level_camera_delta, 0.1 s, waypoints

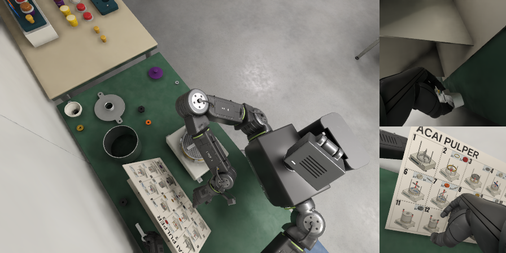R 119 951 17, 9 95 -29, -95 0 -30, 22, tips 13 15 104, 12 63 105, 5 37 62, -8 34 55, -18 32 50. L -111 1030 -117, -76 60 23, -27 3 -96, 12, tips 13 -23 104, 13 -58 105, 5 -38 53, -8 -34 48, -18 -34 43. Base. Camera 1844, 7 93 36, 100 -7 0

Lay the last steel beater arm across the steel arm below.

R500500499500500500499t500501500i500499500m500500500r500500500l500500500 L544444452501499499488t500480493i503520493m500500500r500500500l500500500 B500500500
